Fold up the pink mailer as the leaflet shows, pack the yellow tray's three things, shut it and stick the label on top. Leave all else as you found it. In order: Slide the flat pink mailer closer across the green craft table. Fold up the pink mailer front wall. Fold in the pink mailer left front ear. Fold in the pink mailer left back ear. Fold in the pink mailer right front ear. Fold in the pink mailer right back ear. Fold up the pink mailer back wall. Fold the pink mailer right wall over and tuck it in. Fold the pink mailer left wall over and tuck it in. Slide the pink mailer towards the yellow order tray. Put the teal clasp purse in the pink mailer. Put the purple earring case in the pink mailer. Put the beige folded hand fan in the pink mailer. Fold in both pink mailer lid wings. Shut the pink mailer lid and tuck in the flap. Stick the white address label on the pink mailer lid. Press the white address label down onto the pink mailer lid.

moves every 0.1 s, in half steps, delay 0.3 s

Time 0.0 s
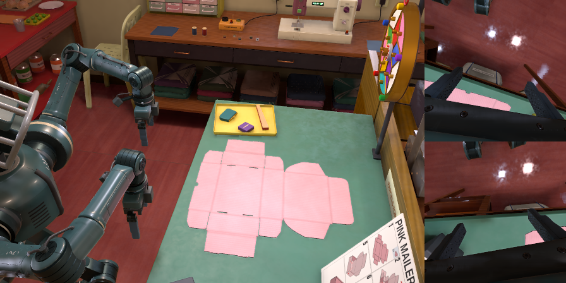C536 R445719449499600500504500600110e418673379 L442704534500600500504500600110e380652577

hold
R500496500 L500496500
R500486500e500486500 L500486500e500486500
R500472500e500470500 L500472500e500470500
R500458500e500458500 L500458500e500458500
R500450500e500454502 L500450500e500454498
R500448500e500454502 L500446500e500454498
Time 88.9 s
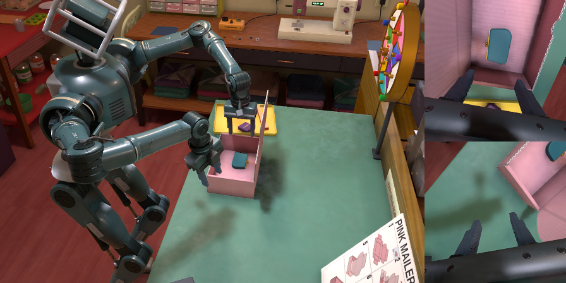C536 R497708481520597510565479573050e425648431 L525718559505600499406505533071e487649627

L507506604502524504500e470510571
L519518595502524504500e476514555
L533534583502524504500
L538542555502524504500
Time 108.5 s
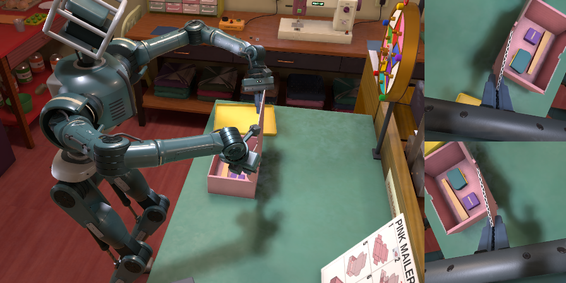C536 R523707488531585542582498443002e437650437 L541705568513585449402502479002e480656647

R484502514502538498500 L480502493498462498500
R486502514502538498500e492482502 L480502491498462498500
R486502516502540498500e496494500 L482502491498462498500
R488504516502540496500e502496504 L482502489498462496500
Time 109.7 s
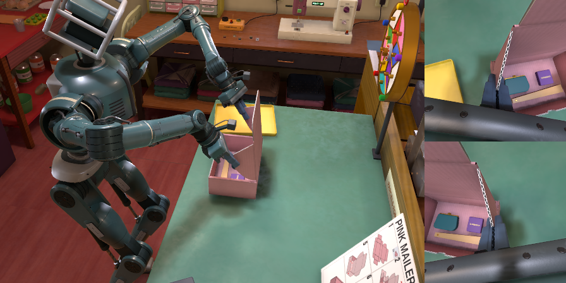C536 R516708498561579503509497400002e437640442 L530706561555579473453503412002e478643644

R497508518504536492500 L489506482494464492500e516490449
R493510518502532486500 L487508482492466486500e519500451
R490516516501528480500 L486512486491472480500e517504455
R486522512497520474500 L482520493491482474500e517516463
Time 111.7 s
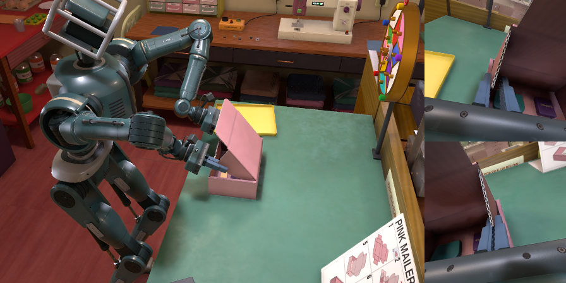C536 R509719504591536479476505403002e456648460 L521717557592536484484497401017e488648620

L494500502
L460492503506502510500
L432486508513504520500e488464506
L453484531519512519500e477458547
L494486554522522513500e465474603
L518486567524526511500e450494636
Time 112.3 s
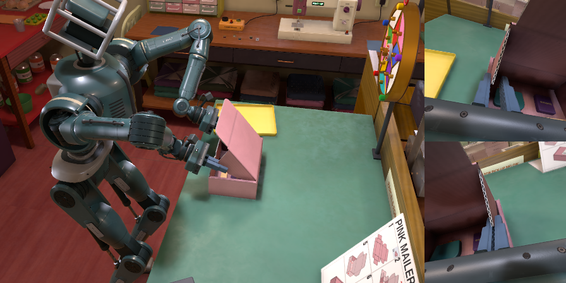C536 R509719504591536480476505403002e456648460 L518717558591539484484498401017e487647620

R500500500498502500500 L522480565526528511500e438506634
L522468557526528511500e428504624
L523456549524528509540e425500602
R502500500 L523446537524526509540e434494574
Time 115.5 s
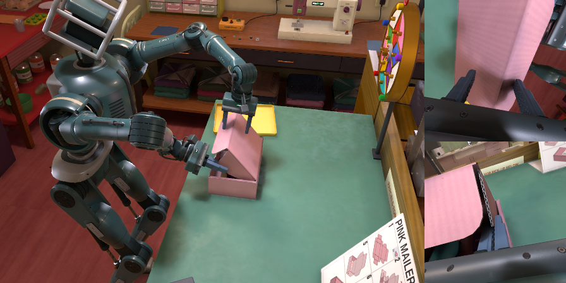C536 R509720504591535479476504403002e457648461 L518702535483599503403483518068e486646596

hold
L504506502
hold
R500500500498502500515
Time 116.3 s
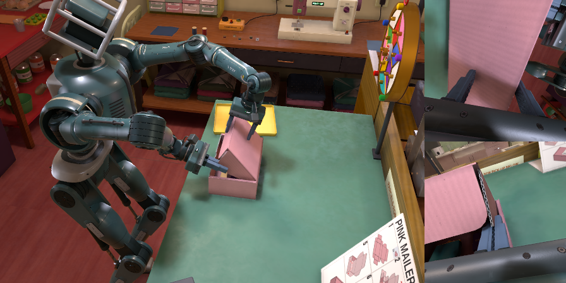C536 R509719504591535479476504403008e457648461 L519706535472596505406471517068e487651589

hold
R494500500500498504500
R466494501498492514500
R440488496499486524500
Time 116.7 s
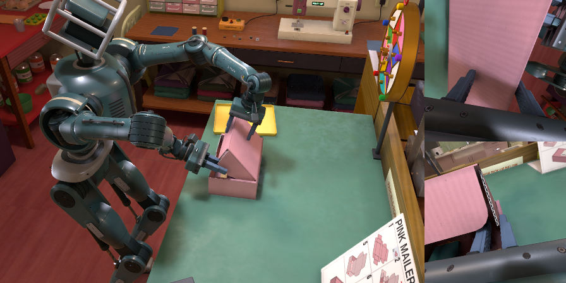C536 R509719504591535478476503403017e457648461 L519706535471596505406471517068e487651589

R449488466501490532500e430466424
R476492437503496534513e409486401 L506504504502498496494
R494496446493490526500e424506418 L504508504500498488500
R501498468480480517500e448514448 L502514504497500480500
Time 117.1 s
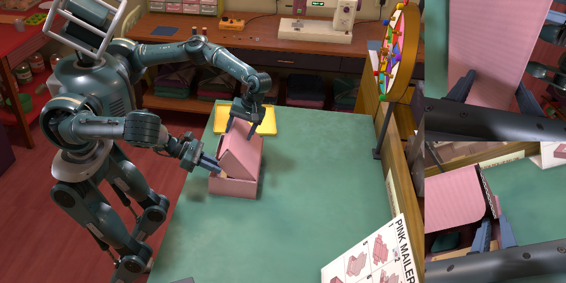C536 R502718504588544483481501402017e452644456 L519706535471596505406471517068e487651589

R505494478472476513500e461518461 L500516506495500478500
R507492472470476511500e461518463 L500520506497500476500
R509494468470476511500e461520465 L496526508497500470500
R511492470472476511500e463520469 L490534508495500464500
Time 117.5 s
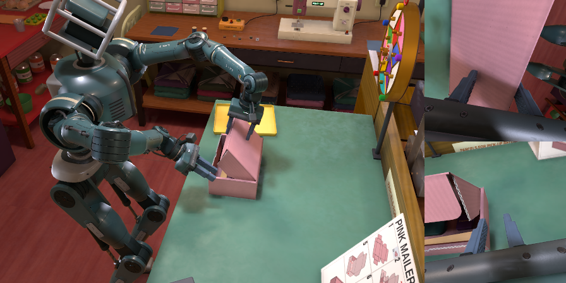C536 R499716494579559488493489401030e435645438 L519707535480598503404479518062e487648595

R511490472472476513500e465518473 L488536508493500462500
R511488474472474513500e469514481 L490538506493500462500
R513488474470474511500e476516485 L492538506495498464500
R513484476470476511500e480506487 L492534506495500472517
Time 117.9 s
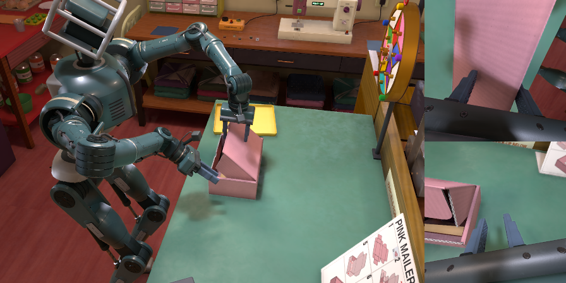C536 R501714488577563488509471405030e429648433 L517711535498600500402498518062e486643602

R515484476472476513500e486498494 L486530506498500492500
R515482478472474511500e486500494 L478526509502500512524
R513486482470474511500 L478526507505500526500
R512490486472478511500 L482530507507498532500
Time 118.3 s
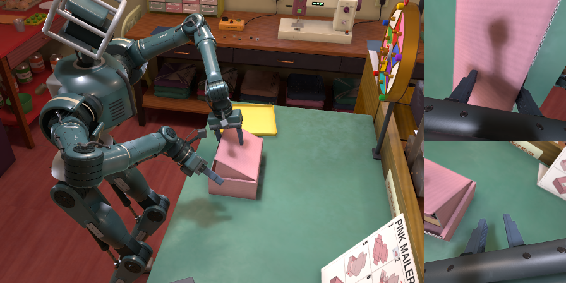C536 R503711481573567489532452419030e422650429 L514718536525597495405525517071e484637606

R508496494484486506500 L486538506507498526500
L494534504
L498528504502500506500
R500498500500500500500 L498522504
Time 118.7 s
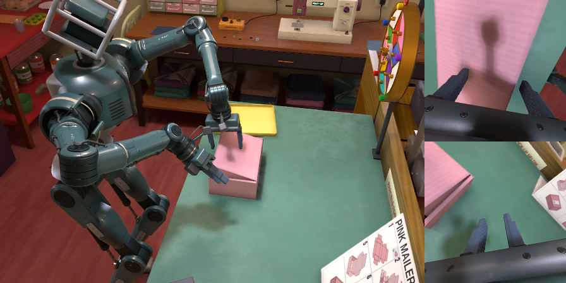C536 R506708478570570488548441435030e421649429 L510722537511599498402511517090e486641606

L498516504
hold
R502502500
hold
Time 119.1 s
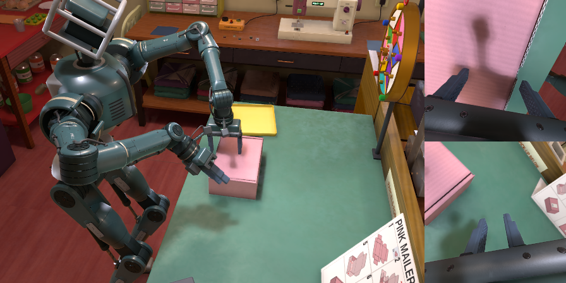C536 R506708478570570488550440437030e421648429 L510726537506600499402506518090e487645605

hold
hold
R504502500
hold
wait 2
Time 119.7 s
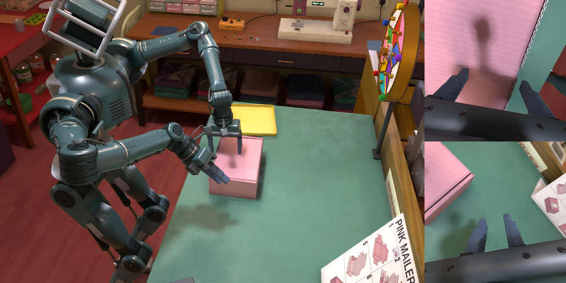C536 R506708478570570488550440437030e421648429 L510726537507600498402507518090e487645605

R491500478494492498500 L498500504
R479500457490482496500e433532466 L498486504500496504500e496488502
R462498433490480496500e397554455 L502464506498486498500
R452494419490480496500e379574462 L508446506494474492460
R449494411490480494500e365574474 L520448513492468490460
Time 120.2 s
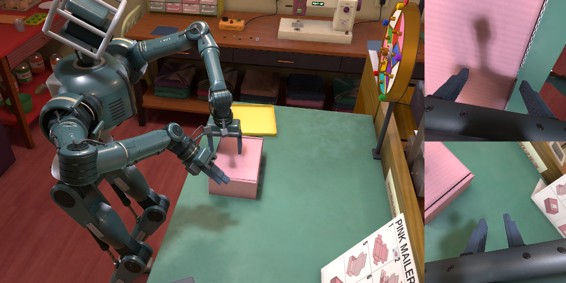C536 R506708476571570488551439439030e419649428 L509726537507600498402507518090e487644605

R449498407490480496500 L535460521490464490460
R451498409490478496500 L545474525490464490460
R451500411490478494500 L549484529492466488461
R451502411488480494500 L551490530492466488500
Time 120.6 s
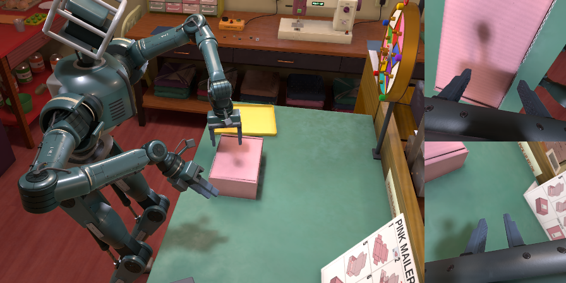C536 R496707460574567494557433452030e394663420 L512717539511599496401511501078e485638609

R449504409488480494500e419550528 L551492530490466488500
R451504409488478494500e435548530 L551494530490466488500
R451506411488478496500e449536526 L551496528492466488500
R451510411488478496500e461532523 L543496523492466488500
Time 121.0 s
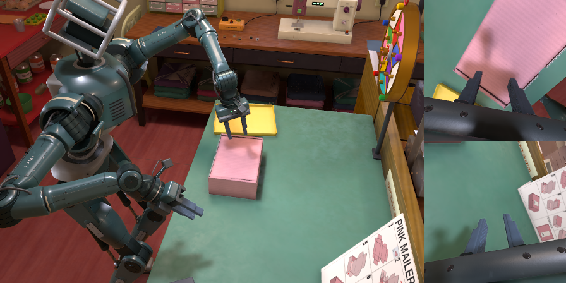C536 R486707440577564501560428466030e370676423 L522713545520598493405518475042e483635614

R449512411490478496500 L531496517492468488500
R449510411490478494500 L516496510496480492500e500500506
R451512413488480494500 Le502506504
R453516413488480494500 L502502500500500500500
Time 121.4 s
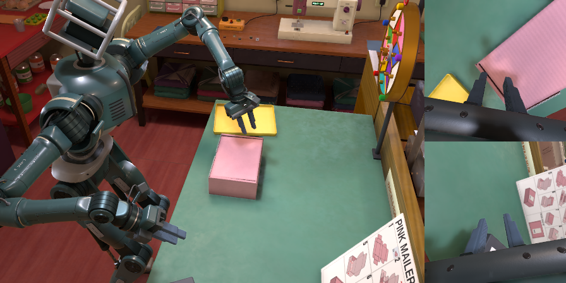C536 R475708421579561508562423482030e358685429 L532712551530595493417523450030e483635617

R451518413488480494500 L500500500
R449518411488480494500e522504489
R451516415488480496500e530500485
R460514429488480496500
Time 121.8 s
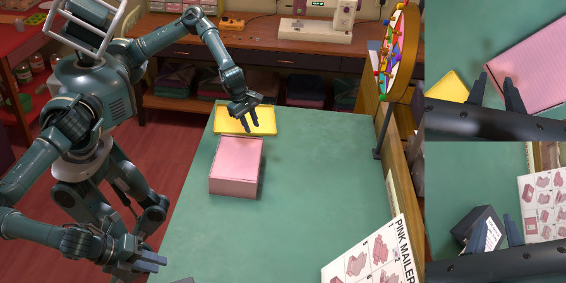C536 R463711399579558517559420499030e357689431 L534711552534594494422524442030e483635618

R470510447488480496500
R483506470492488498500
hold
hold
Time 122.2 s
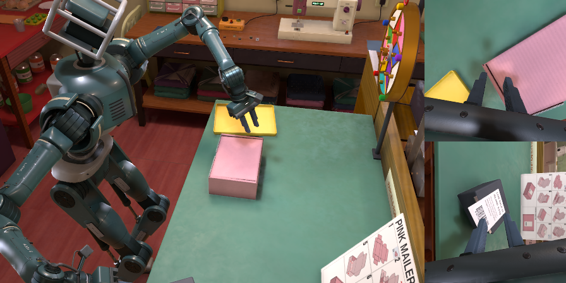C536 R454714384579557523556418512030e362689428 L534711552534594494422524442030e483635618

hold
R500532504500500500494 L500500500494486500500
R504562508 L500500500490472502500
R522562513500502500500 L500500500488468502500
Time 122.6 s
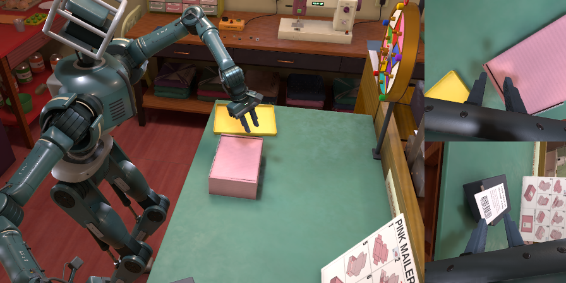C536 R452715381578557526555418518030e364687427 L534711552534594494422524442030e483635618

R543540517500502500476e514508498 L500500500488468502500
R534518513 L500500502488468500500
R516500506 L500500500488468500500
R504490502 L498500498488468502500
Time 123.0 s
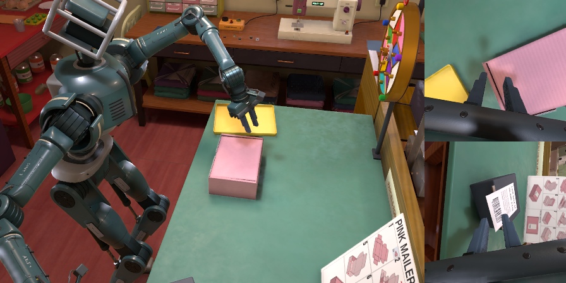C536 R454724382578557525554418518024e364688427 L534711552533594494432519429030e483635618

R498506500 L500502498488468502500e506512506
R496508500 L500502498490468502500
L500502500488466502500
L500500498488468502500
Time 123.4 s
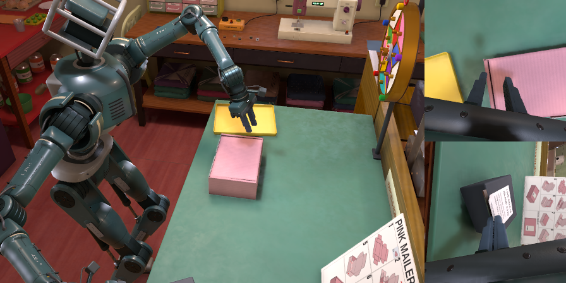C536 R459723384579556525553417518000e366688426 L534711552534594493451511413030e482634618

L500500498490470502500
L500500500494482500500
L500500500498494500500
hold
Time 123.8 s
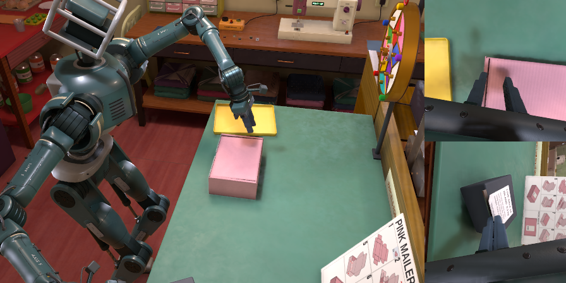C536 R459723384579556525553417517000e366688426 L534711552533594494474503403030e483635618

hold
R496482500 L500500498
R496454500
R496418500
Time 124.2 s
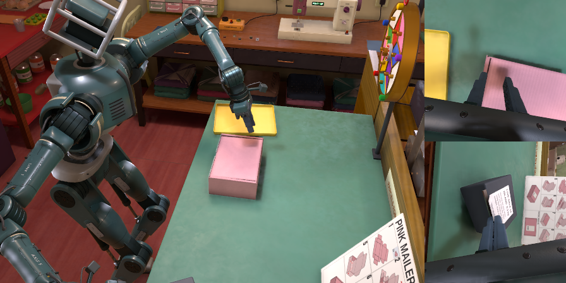C536 R459723384579556525553417517000e366688426 L534711552533594494482500402030e483635618

R498396502e504482494
R508392516500502500500e504490496
R519402533500504500500e500492498
R534434561500506500500e492498502
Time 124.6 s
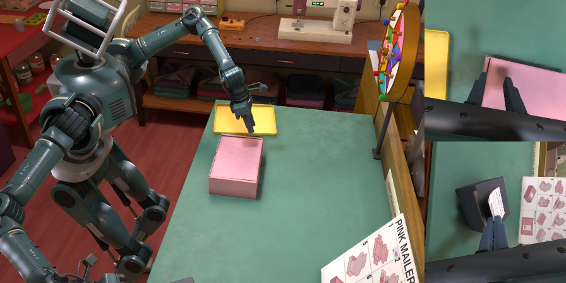C536 R458711384578557525554418518000e366685426 L534711552533594494482500402030e483635618

R546468583500508500500e486508506
R553492592502510500500e486514508
R555502594502510500500
R555506596500510500500
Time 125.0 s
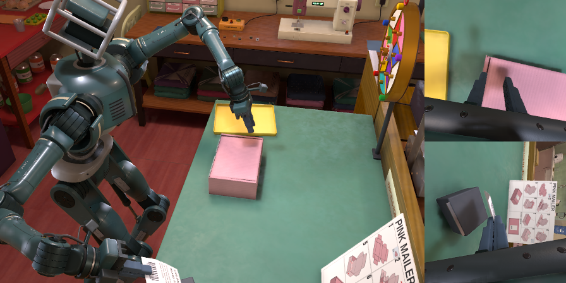C536 R464694394579558522555418516000e364685426 L534711552533594494482500402030e483635618

R555508598500510500500
R555508596502508500500
R555508596502508500500e524480487
R555508596500510500500 L500500500
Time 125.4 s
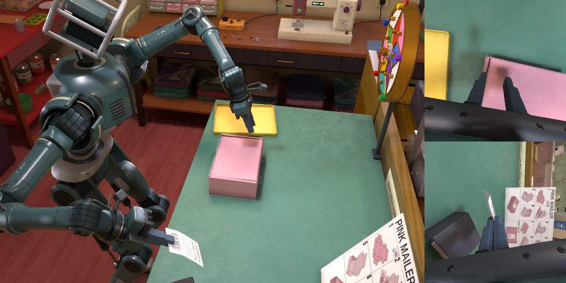C536 R476694414580558515557418512000e363684426 L534711552533594494482500402030e483635618

R555504596500510498500
R553508596502510500500
R555506596502510500500
R555506596500510500500
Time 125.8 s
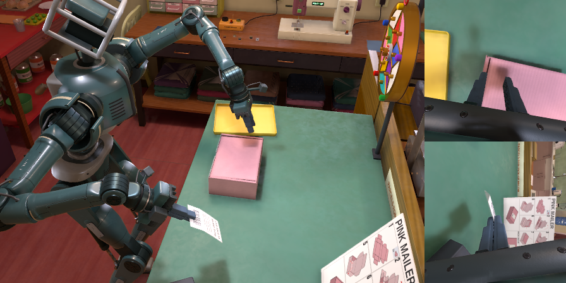C536 R486695433581558511557418508000e368679424 L534711552533594494482500402030e483635618

R555506594500510500500
R553506596500510500500
R547504597500512498500
R539506603502512498500e621448530
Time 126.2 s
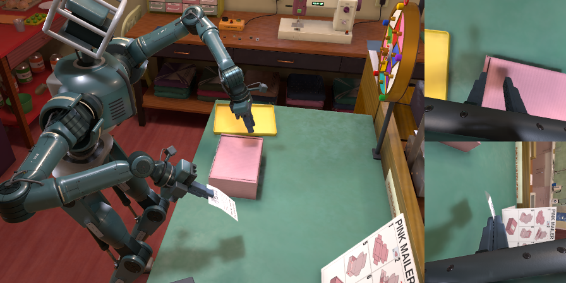C536 R498697454582558505557418504000e385667420 L534711552533594494482500402030e483635618

R533506605502510500500
R525506607500510500500
R519508609500510500500
R515508610500510500500e612474577
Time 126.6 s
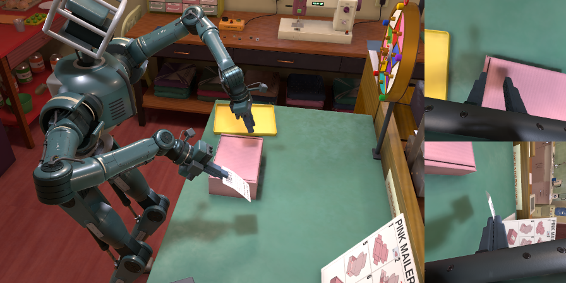C536 R509699478582557499557418499000e417652426 L534711552533594494482500402030e483635618

R515508610500508500500e605476589
R515508610500508500500e597486597
R513508606500510500500e587494601
R511506590500510500500e567500590
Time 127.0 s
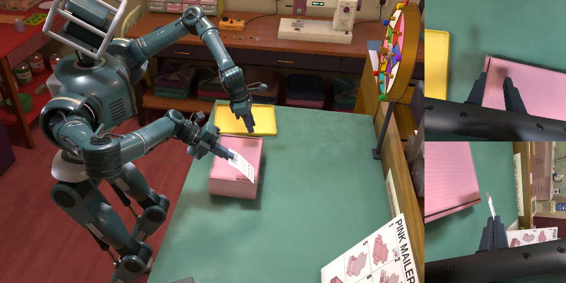C536 R513700499581558493557418495000e436648437 L534711552533594494482500402030e483635618

R508504566502508498500e544502571
R505502534
R502500512500502500500
hold
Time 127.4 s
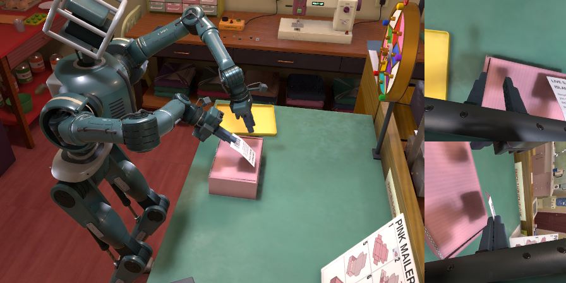C536 R516702521581558487557418491000e455646458 L534711552533594494482500402030e483635618

hold
R500500498
hold
R498500498
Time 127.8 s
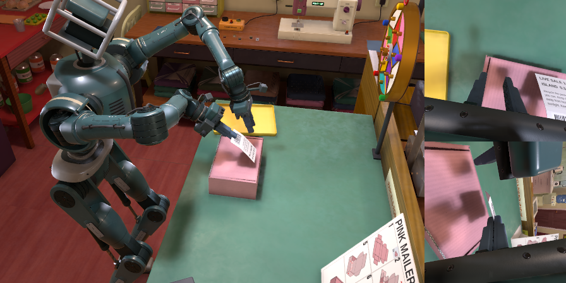C536 R516702526581557485556418490000e458646464 L534711552533594494482500402030e483635618

R498498498
hold
hold
hold
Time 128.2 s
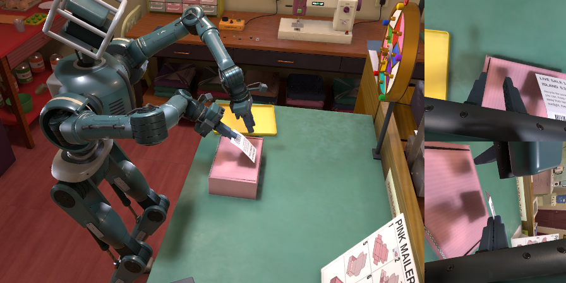C536 R516702525581557485556418490000e457646463 L534711552533594494482500402030e483635618

R500524500
R498546500500502500500
R484554502
R468552505
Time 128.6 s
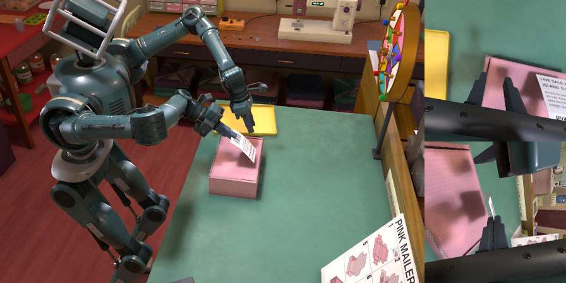C536 R516702525581557485556418490000e457646463 L534711552533594494482500402030e483635618

R464554507
R470554507 L500500494
R480552505 L497506464
R488546502 L494514430
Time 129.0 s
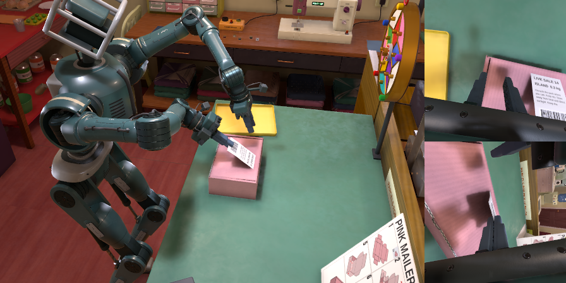C536 R513712526580557485556418489000e460652465 L534711552533594494482500402030e483635618

R494528500 L491516410
L491516410
L491518412
L494524418500502498500
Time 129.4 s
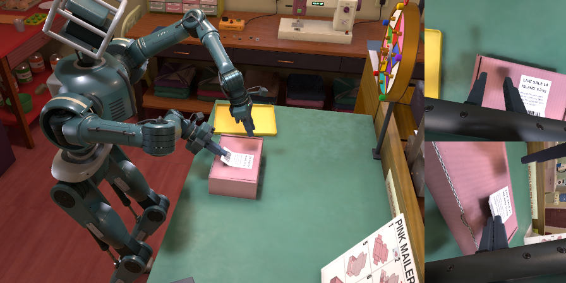C536 R508723527581557485556418489000e462660467 L533713542533594494482500402030e485638607

L496544438
L497562462
L500546484
hold
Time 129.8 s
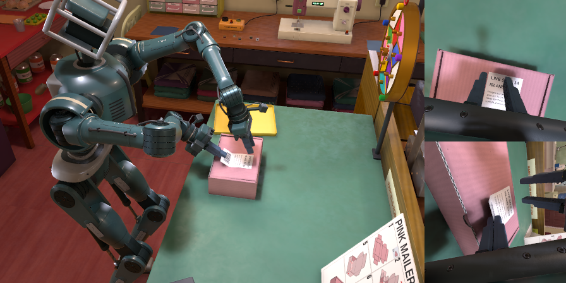C536 R508723527581556485555417489000e462660467 L531717526533594494482500402030e485642594

L500512498
hold
R498506500500500504516
R500502500
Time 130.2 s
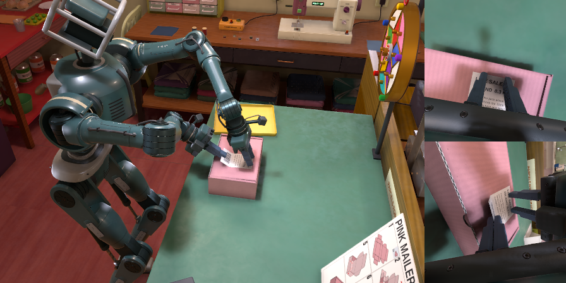C536 R508723527581556484555417489000e462660467 L531724521534594494482500402029e485647589

R502496498
hold
hold
R496496500
R490494500
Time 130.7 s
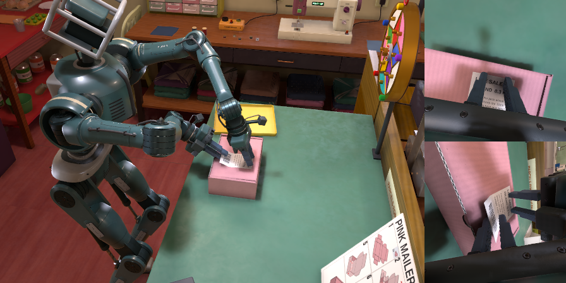C536 R508723527581557484556418489016e462659467 L531724521534594494482500402029e485647589

R472492505e500490504
R456490499e500488502 L498510496e496498496
R457486461e481482465 L496494498
R467480417500500502500 L490480498
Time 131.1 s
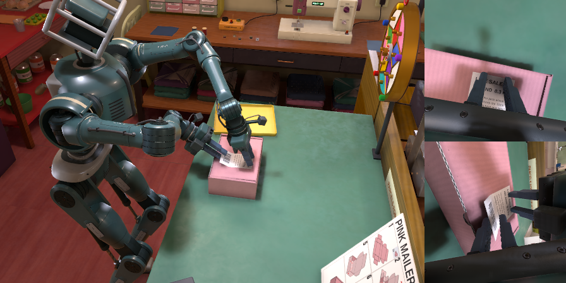C536 R507723527581557485556418489016e462659467 L531724521534594494482500402029e485647589

R485478394502500506500 L466482505
R501478390502500512540 L444496512
R511480392503500522540e397468399 L458518511
R515480390505500528540e391472415 L484530504
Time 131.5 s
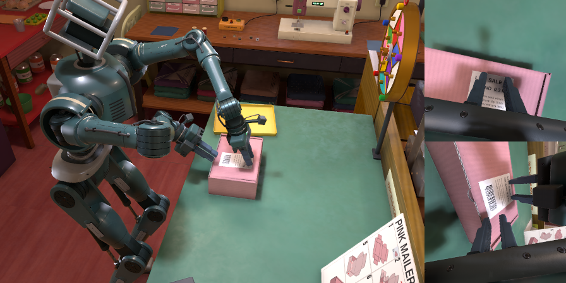C536 R498719519580558485557418489016e458655459 L530722520534594494481500402030e485645589

R515478392507502528540e394484427 L498524500
R513478390507500528540e402492445 L500512500
R513478390505500524540e415498459 L498496500
R513480400502500516536e431506468 L488478502
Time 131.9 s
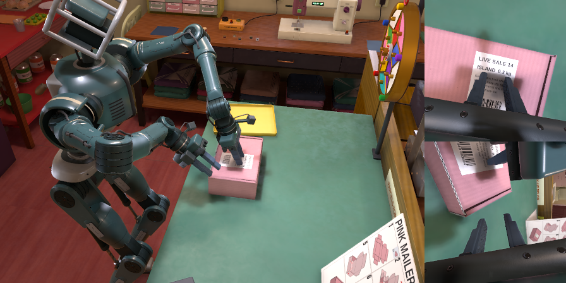C536 R500714492570571487569429487040e430649433 L522724522534594494481500402030e484642591

R506488438502500508500 L460474509
L434486514
R500498498 L450516509
L482538505
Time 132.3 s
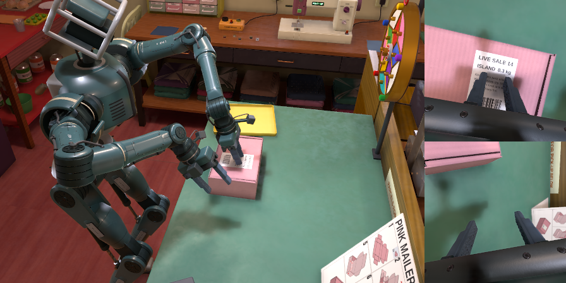C536 R503710470558580489579441484076e415649426 L520721522534594494481500402030e483638593

L498532500500500502500
L502512500
hold
hold
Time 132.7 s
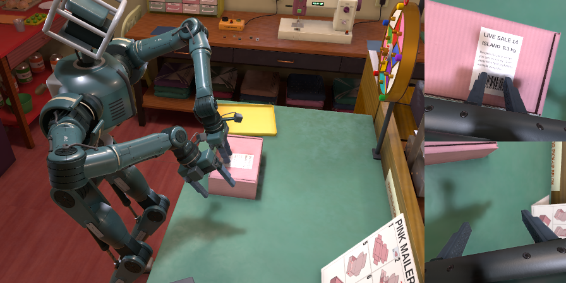C536 R503709469558581489579441484090e415649426 L512725524534594494481500402030e483637593

R502502500
hold
R502502500
R504502502
R504502502500500502500
hold
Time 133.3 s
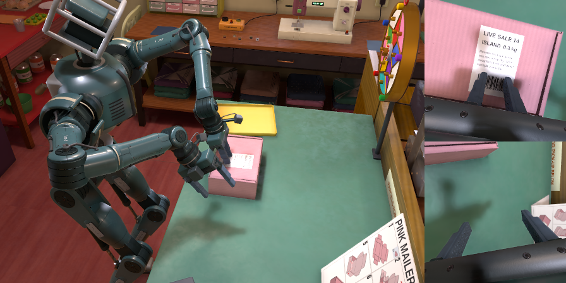C536 R503709469558581489579441484090e415650426 L512725524534594493481499402030e483638593

hold
hold
L502488500
L502462504
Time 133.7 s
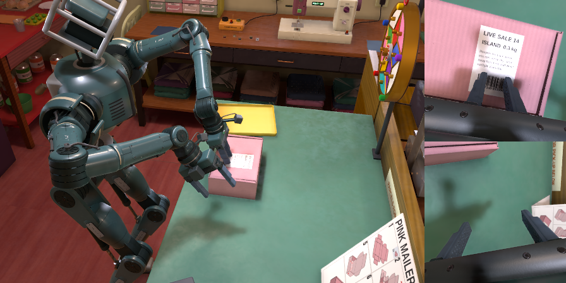C536 R503709470558581489580441484090e416649427 L512725524534594493481499402030e483638593

L507438526
L510432552500500500540
L516450578500500500540e488464576
L519472593500500500540e489474586
L519484601500500500540e489486592
